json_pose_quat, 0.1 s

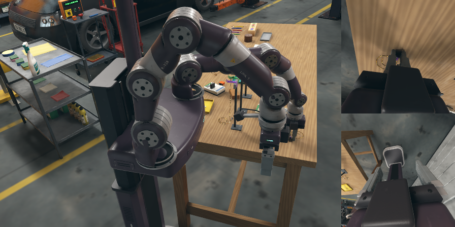R 388 -142 352, 0 0 -100, 0 -100 0, 94. L 493 404 12, 1 0 -100, -100 -4 -1, 15. Base. Camera 376 -827 978, -30 77 -56, 95 31 -9
{"right": {"position": [0.388, -0.142, 0.352], "rotation": [0.000, 1.000, 0.000, -0.001], "gripper": 0.094}, "left": {"position": [0.493, 0.404, 0.012], "rotation": [0.003, -0.720, 0.694, -0.002], "gripper": 0.015}, "base": [0.000, 0.000, 0.000]}

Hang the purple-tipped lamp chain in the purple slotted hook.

{"left": {"position": [0.493, 0.405, 0.011], "rotation": [0.002, -0.720, 0.694, -0.002], "gripper": 0.006}}
